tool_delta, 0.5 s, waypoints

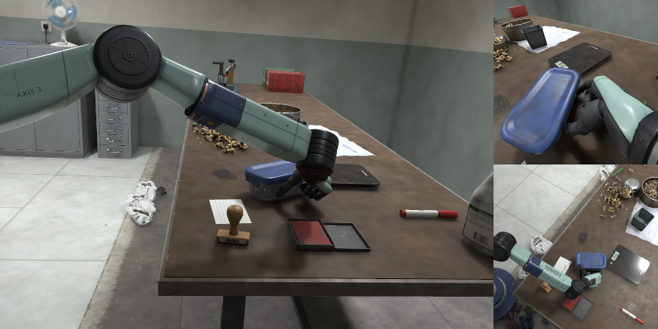R 140 368 950, -44 75 50, 77 3 64, 47, tips 15 4 124, 15 90 125, 6 44 74, -10 40 66, -22 39 60. Camera 393, 2 31 95, 100 -7 0

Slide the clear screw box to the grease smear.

R549485544521507477501t500500500i501499500m500500500r500500500l500500500
